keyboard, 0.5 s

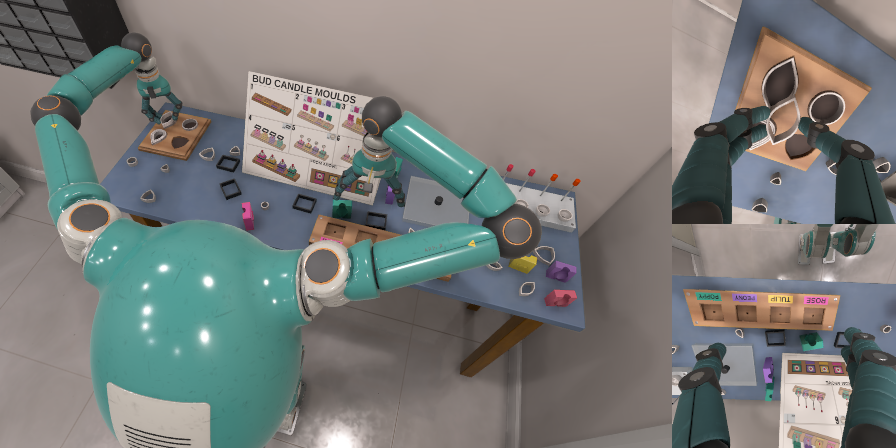R 96 718 557, 0 100 0, -98 0 18, 126, tips 0 -75 146, 12 74 147, -12 74 147. L -511 864 974, 1 100 -1, 99 -1 15, 30, tips 0 24 145, 12 -23 146, -12 -25 146. Base. Camera 929, 2 83 56, 100 -3 0

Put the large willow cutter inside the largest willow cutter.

L> a9 f15 w24 e1 x15
